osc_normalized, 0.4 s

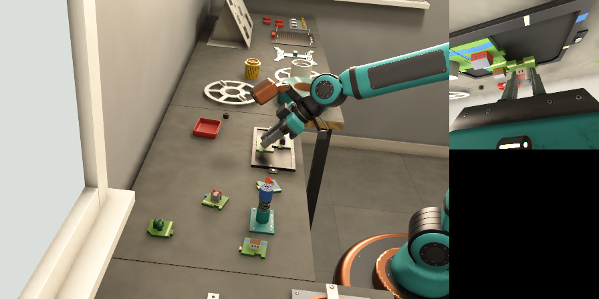R 571 11 40, 64 14 -75, -21 98 0, 25. Camera 379 1153 685, 22 -83 -51, -95 -30 7

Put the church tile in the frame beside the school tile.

[0.001, 0.005, -0.021, 0.000, 0.000, 0.000, 1.00]
